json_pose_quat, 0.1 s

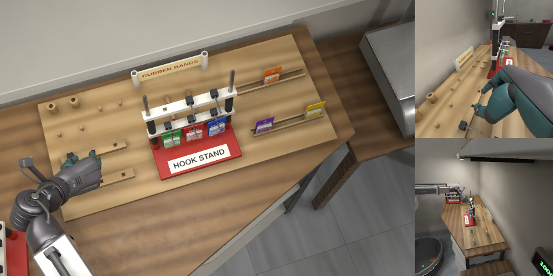R 735 18 116, 64 -8 -76, -11 -99 1, 10, tips 15 27 122, 15 68 123, 6 36 87, -8 31 79, -18 32 70. Camera 230 -79 1324, 33 -15 -93, -39 -92 1
{"arm": {"position": [0.735, 0.018, 0.116], "rotation": [0.023, 0.938, -0.049, 0.342], "gripper": 0.010, "thumb": [0.015, 0.027, 0.122], "index": [0.015, 0.068, 0.123], "middle": [0.006, 0.036, 0.087], "ring": [-0.008, 0.031, 0.079], "little": [-0.018, 0.032, 0.070]}}

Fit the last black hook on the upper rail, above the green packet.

{"arm": {"position": [0.749, 0.046, 0.083], "rotation": [0.020, 0.938, -0.047, 0.341], "thumb": [0.015, 0.028, 0.122], "index": [0.015, 0.067, 0.123], "middle": [0.006, 0.036, 0.086], "ring": [-0.008, 0.032, 0.077], "little": [-0.018, 0.032, 0.071]}}
